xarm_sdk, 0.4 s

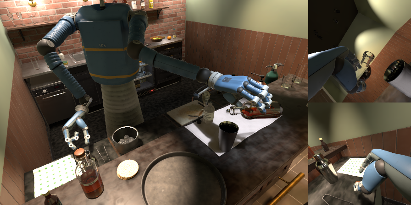R 781 66 968, 51 53 -68, 78 -62 10, 32, tips 26 35 198, 28 115 200, 11 70 120, -19 65 106. L 702 1024 1267, 28 74 -61, -62 -35 -70, 69, tips 26 -27 198, 37 -121 200, 8 -123 200, -22 -114 193. Camera 1479 758 1778, -81 -22 -54, -23 97 -6
right.set_servo_cartesian([780.8, 65.6, 967.8, 171.5, -46.3, 57.7])
right.set_gripper_position(176)
right.move_thumb(26.5, 34.9, 198.2)
right.move_index(27.6, 114.8, 200.2)
right.move_middle(10.9, 70.3, 119.6)
right.move_ring(-18.9, 64.7, 106.0)
left.set_servo_cartesian([702.2, 1024.0, 1266.8, -131.0, 21.0, -38.1])
left.set_gripper_position(383)
left.move_thumb(26.0, -27.2, 197.8)
left.move_index(37.5, -121.3, 199.7)
left.move_middle(7.7, -123.2, 199.6)
left.move_ring(-22.2, -113.6, 192.7)

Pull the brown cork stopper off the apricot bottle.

right.set_servo_cartesian([739.8, 20.7, 1048.3, 171.8, -46.3, 57.8])
right.set_gripper_position(173)
right.move_thumb(26.6, 35.0, 198.2)
right.move_index(27.4, 114.5, 200.2)
right.move_middle(10.8, 70.4, 119.9)
right.move_ring(-18.9, 64.7, 106.1)
left.set_servo_cartesian([701.6, 1023.2, 1268.9, -130.8, 21.2, -38.0])
left.set_gripper_position(303)
left.move_thumb(29.0, -73.2, 185.8)
left.move_index(35.5, -94.3, 193.7)
left.move_middle(8.2, -107.1, 195.5)
left.move_ring(-22.2, -113.3, 193.7)
